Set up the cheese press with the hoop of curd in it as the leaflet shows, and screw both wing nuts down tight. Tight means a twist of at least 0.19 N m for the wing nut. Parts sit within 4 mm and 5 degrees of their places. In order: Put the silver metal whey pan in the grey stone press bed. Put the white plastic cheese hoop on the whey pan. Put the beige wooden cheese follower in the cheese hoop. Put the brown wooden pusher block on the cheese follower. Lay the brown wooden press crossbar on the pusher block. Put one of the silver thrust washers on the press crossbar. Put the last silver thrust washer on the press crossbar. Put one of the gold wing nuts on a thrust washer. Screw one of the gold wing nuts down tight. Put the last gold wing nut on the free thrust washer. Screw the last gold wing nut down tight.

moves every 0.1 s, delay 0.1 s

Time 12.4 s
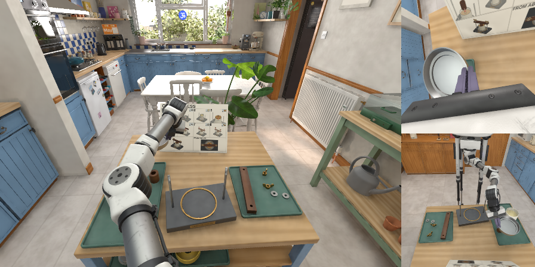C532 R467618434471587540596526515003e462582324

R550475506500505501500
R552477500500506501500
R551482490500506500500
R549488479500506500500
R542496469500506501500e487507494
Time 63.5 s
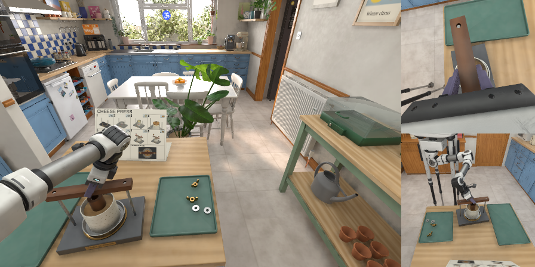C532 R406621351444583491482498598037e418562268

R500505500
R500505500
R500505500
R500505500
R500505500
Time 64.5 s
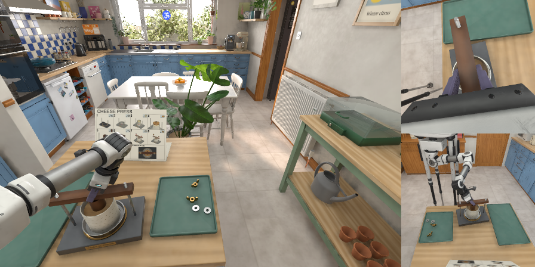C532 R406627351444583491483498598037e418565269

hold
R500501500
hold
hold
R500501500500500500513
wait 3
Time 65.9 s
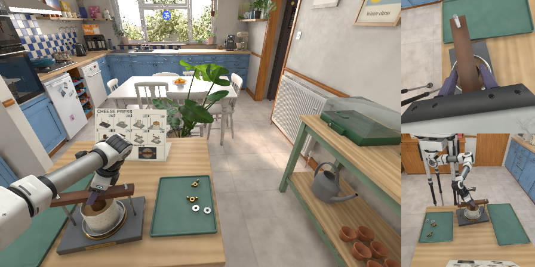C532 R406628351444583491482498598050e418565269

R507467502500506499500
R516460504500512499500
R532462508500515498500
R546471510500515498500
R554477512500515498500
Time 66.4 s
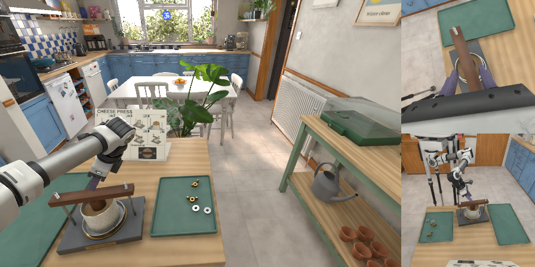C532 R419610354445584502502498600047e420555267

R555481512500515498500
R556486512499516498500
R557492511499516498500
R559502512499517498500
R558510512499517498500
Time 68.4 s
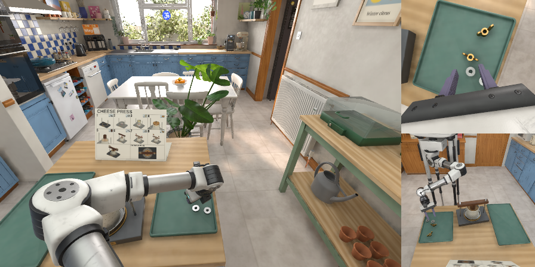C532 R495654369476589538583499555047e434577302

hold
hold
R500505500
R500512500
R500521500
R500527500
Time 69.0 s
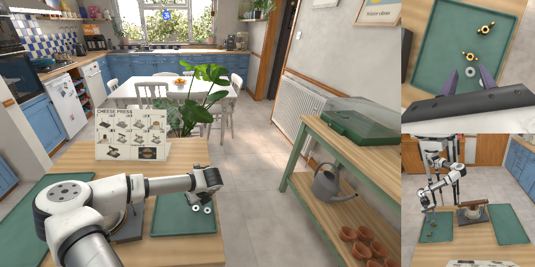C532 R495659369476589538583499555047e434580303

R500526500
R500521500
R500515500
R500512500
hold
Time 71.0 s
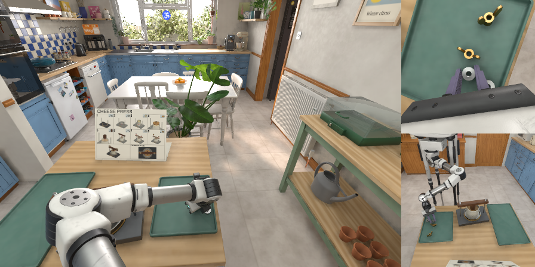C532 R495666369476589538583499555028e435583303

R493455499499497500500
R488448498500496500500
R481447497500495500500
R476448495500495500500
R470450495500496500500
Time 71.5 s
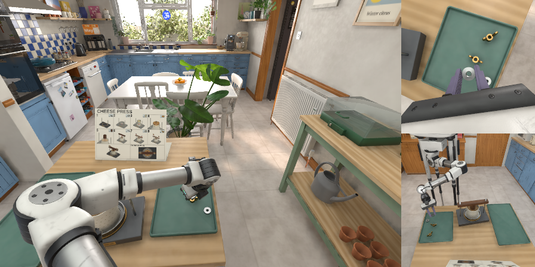C532 R489642368473589536580499561028e430569295

R466453494500496500500
R463455493500496500500
R461457493499495500500
R458461492499495501500
R454466492500495501500
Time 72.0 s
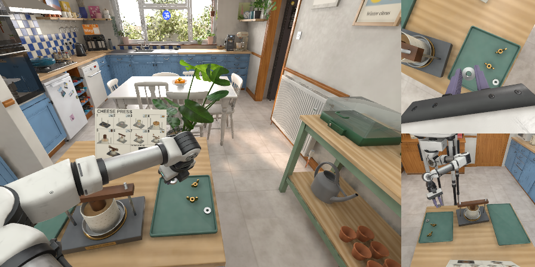C532 R471618364471589534575499567028e423558278

R449474491501496500500
R446481490500496500500
R445488490500495500500
R446493490500495500500
R456502492500496500500
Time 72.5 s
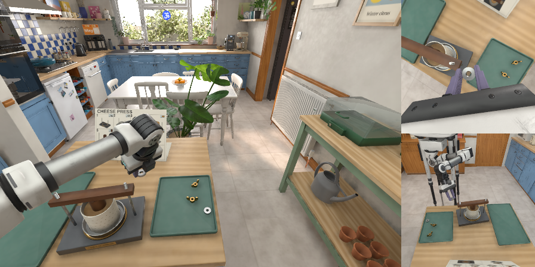C532 R444608360468589532569499572028e418556260

R473512495500497501500
R489518498
R497516499
R499510500
R500505500
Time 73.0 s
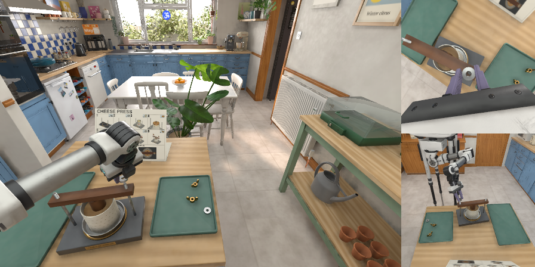C532 R434613358466589530566500575028e416560256

hold
hold
R500500500
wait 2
R500501500
R500503500
R500505500
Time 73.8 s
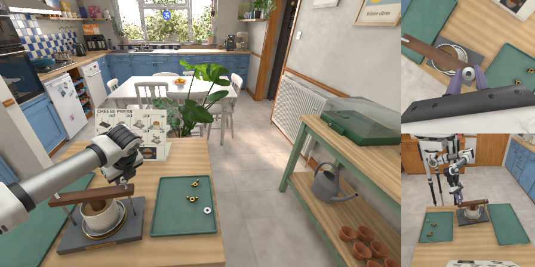C532 R434615358466589530566500575028e416560257

R500506500
R500506500500501499500
R500506500
R500505500500500500500
R500505500
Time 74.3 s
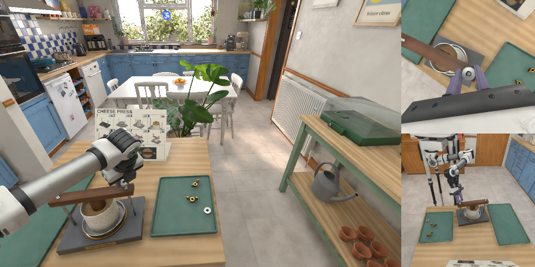C532 R434618358467589531567499574028e416562257

R500506500
R500506500
R501505500
R501505500
R500506500
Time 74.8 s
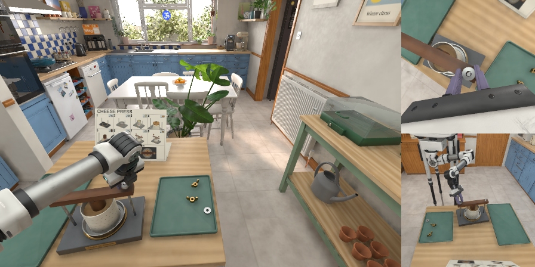C532 R434620358467589531567499574028e416563257

R500506500
R500505500
hold
hold
hold
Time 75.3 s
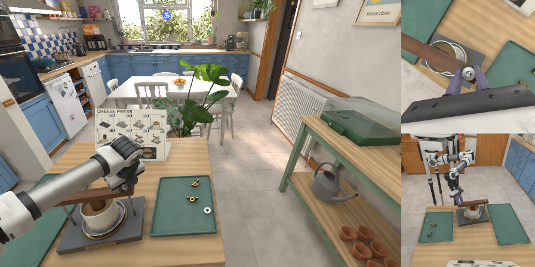C532 R434623358467589531567499574028e415564257

R500499500500500500513
hold
R500500500
hold
hold
hold
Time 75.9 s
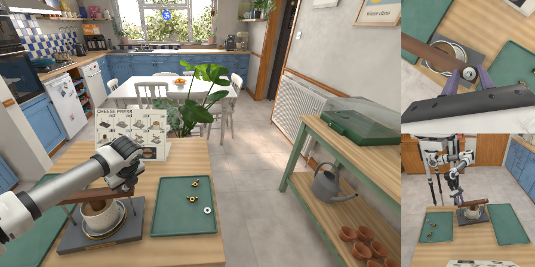C532 R434623358467589531567499574041e415564257

hold
hold
R500492500
R502482500
R509471501500498500500
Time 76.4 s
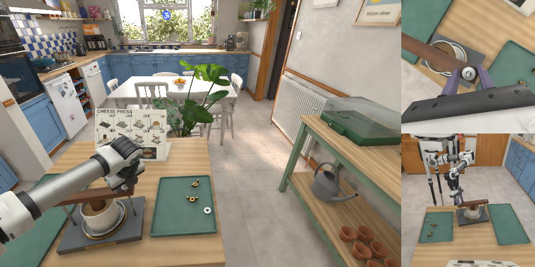C532 R434620358467589531567499574041e416563257

R519467502500497500500
R535477504500496500500
R548493505500496500500
R555504507500496500500
R556508507500496500500
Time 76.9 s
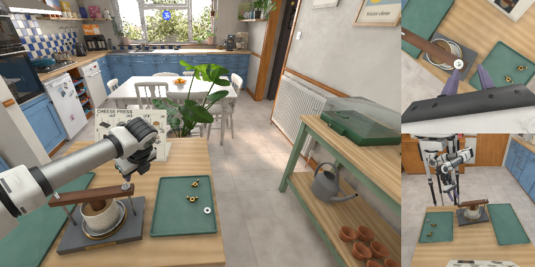C532 R450611359465589529563499578041e420555269

R556508506499496500500
R555508506499496500500
R555509506500496500500
R555511507500497500500
R553516506500496500500
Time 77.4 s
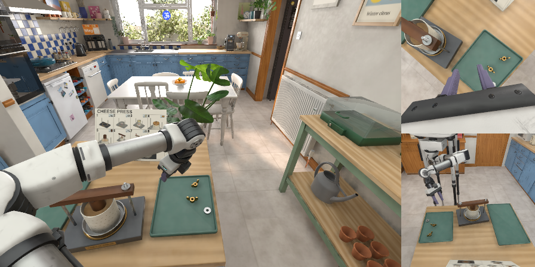C532 R479615363463589526557499582041e432554292

R551522506500496499500
R546531505500496499500
R540539504500496500500
R530546503500495500500
R522551502500495499500
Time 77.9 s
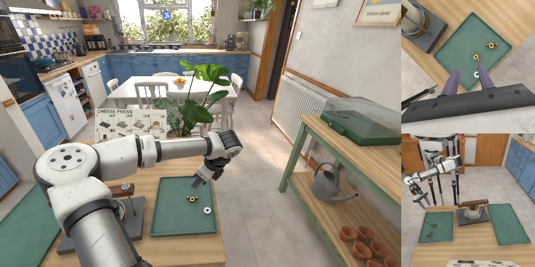C532 R502630365462589523550499586041e447562312

R512551501500496499500e512531517
R506547500500497500500e506529511
R502535500501498500500e503521506
R501522499e501515503
R500510499e500507501
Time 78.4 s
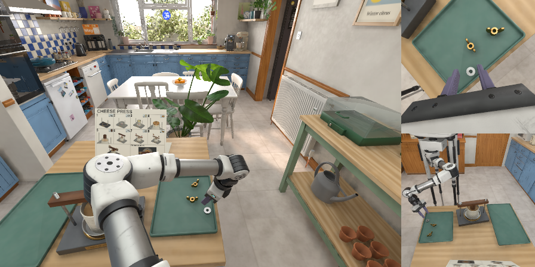C532 R507651366461590521545499589041e451573317

R499504500
hold
hold
R500500500
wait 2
R500506500
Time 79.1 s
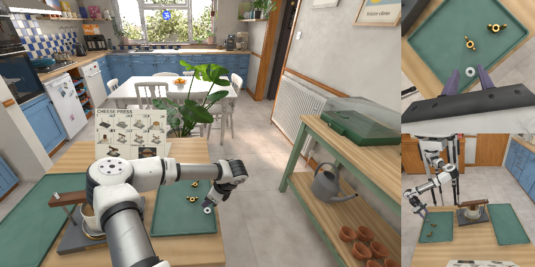C532 R507655366461590521545498589041e451575317

R500512499
R501521499
R501526500
R501526500
R500521500
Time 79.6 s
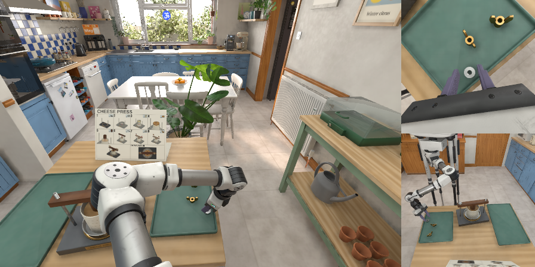C532 R507665365461590521545498589041e452581319

R500516500
R500511500
R500506500
hold
hold
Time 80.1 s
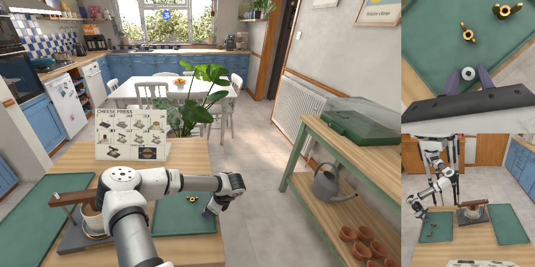C532 R507670366461590522545498589041e453584319

R500501500499499500460
hold
R500501499500500500500
hold
R499501499
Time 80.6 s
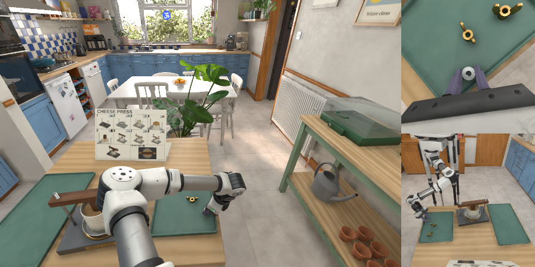C532 R507670366461590521545499589028e453584319

hold
R499497500
R500490500
R499477500
R497464500
R491454499
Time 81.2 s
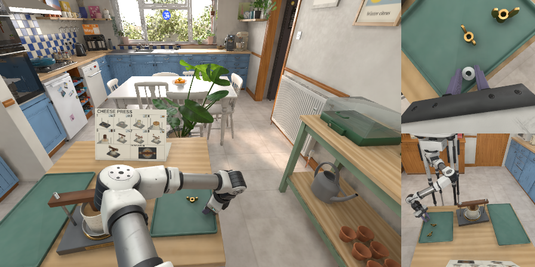C532 R507665365461590521545499589028e452581319

R484449498
R475449497
R467452495
R460458494
R455463494
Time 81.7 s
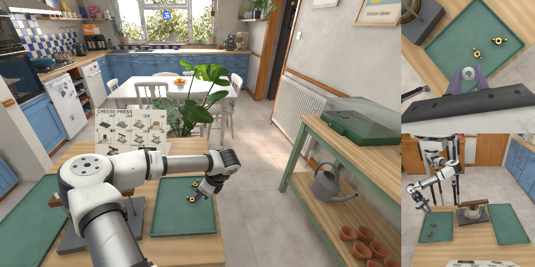C532 R495638364461590521545498589028e440564306

R452467493
R452468493
R451469493
R450469493
R449471492
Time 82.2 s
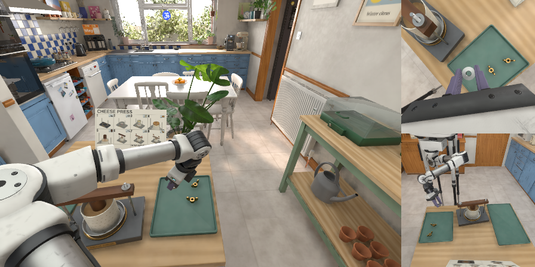C532 R470621360461589521545499589028e427554284

R448473492
R447477492
R446480492
R444484492
R444487492
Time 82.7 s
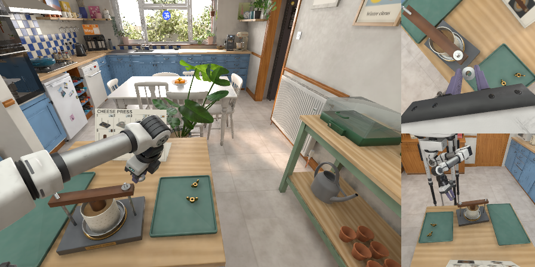C532 R443609356460589521545499589028e421551263

R443490492
R442493491
R442497491
R442500491
R442502492
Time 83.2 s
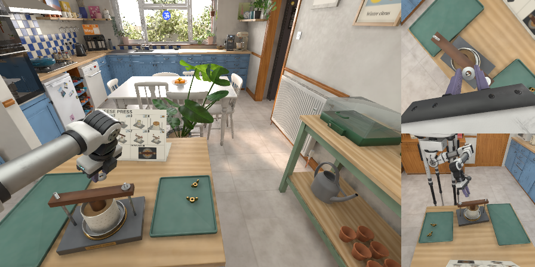C532 R416605352460589520545499589028e418553252

R442503491
R443503492
R445504492
R456509493
R473517495
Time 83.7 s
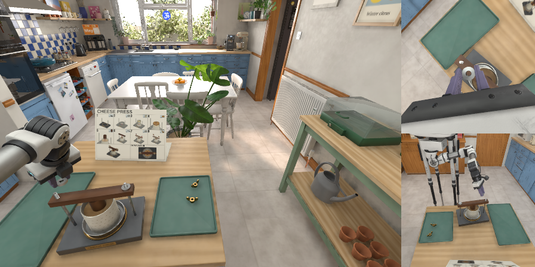C532 R384607348460589520545500590028e416560245

R489519499
R497516500
R500509500501500500500
R501504500
R500502500
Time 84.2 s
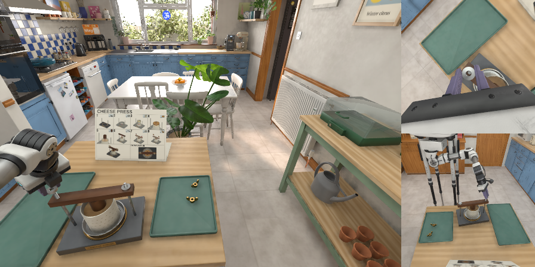C532 R379614347460589521545499590028e415563244

hold
hold
hold
hold
R500502500
R500504500
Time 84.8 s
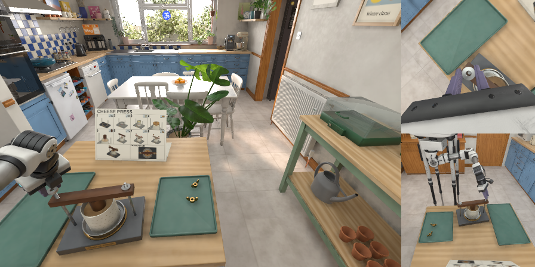C532 R379615347460589521545499590028e415564244

R500506501
R500505501500501500500
R500505500
R500505499
R500506500
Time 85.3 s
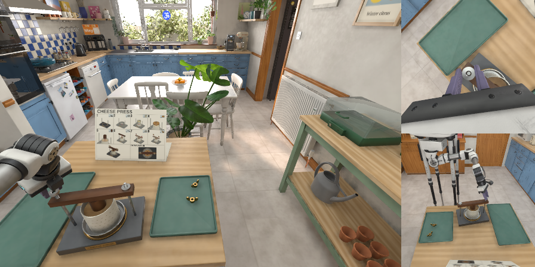C532 R379617347460589521545499589028e414565244

R500506500
R501506500
R501505500
R500505500
R500505500
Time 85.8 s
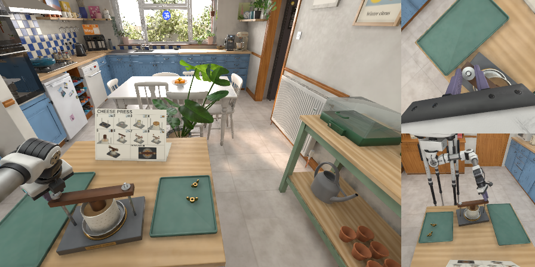C532 R379620347460589521545499589028e414566244

R500506500
R500505500
R500503500
hold
hold
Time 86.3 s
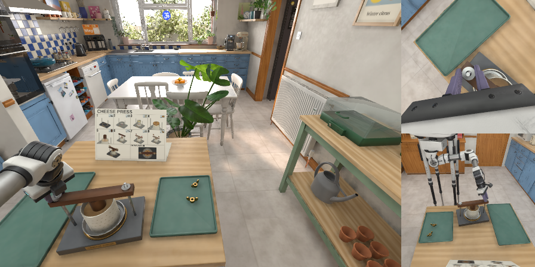C532 R379622347460589521545499589028e414567244

R500500500500500500513
hold
hold
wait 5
R500492500500500500531
R502482501499501500500
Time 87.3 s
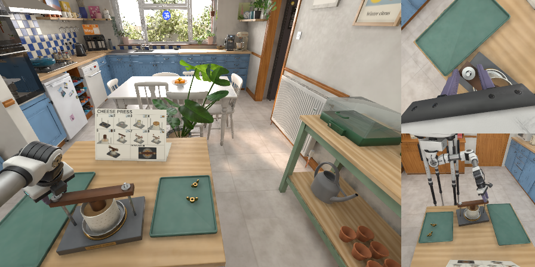C532 R379621347460589521545499589041e414567244

R509470503499505499500
R520463505498510497500
R535467509497513496500
R547476512497513495500
R554482514497513495500
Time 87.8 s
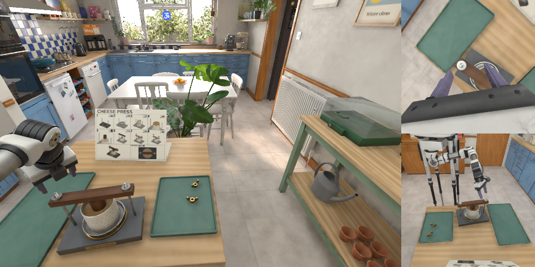C532 R393606351468592524559500581072e416559246

R555484514497513496500
R556486514496513496500
R556489515496513496500
R556493515496514496500e503498523
R556498514496514496500
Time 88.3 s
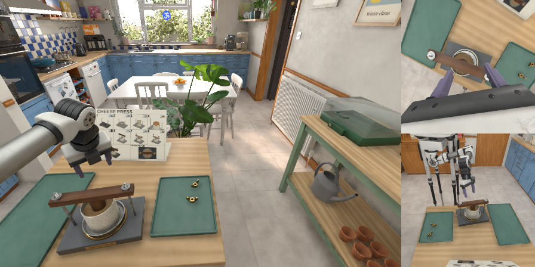C532 R421600358480595524576500564072e417555255

R557505513495514496500
R556511514495514497500
R555518514495514497500
R552523513496513497500
R550527512496513498500
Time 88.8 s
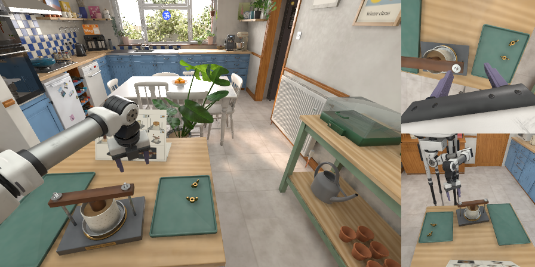C532 R450607365490598519590500544072e420557270

R548530511495513498500
R547532511495513498500
R546534511495513498500
R544536510495513498500
R541538509495513499500
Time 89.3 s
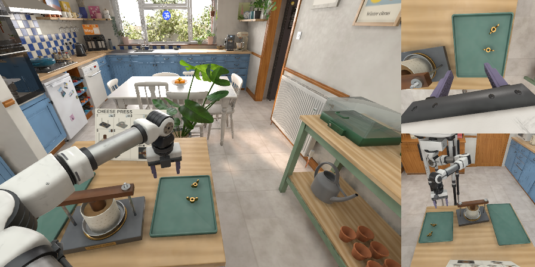C532 R474623370497599512598501522072e426565287

R536543507495513499500
R530548506495514499500
R520549504496513499500
R513546502496512500500
R506535501497509500500
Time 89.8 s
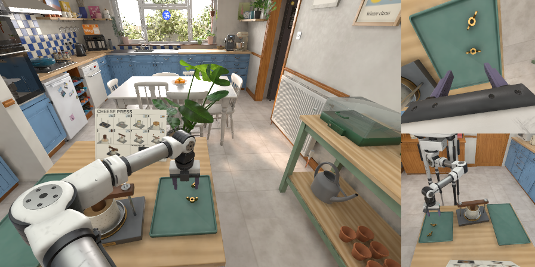C532 R487647373499600503600501499072e432577300

R503522500498505500500
R500511500500502500500e501510502
R500505500500501500500
hold
hold
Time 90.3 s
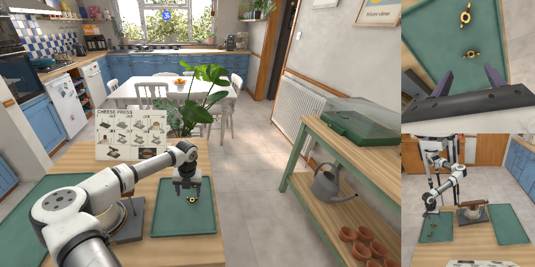C532 R488654373499600501600501494072e433582301

hold
R503503504
R507507508
R509517511
R508524511
R506526507
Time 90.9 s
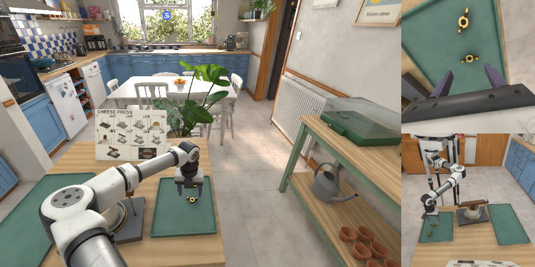C532 R491659376499600501600501494072e437585305

R503523503
R500517500
R500512500
R500507500
hold
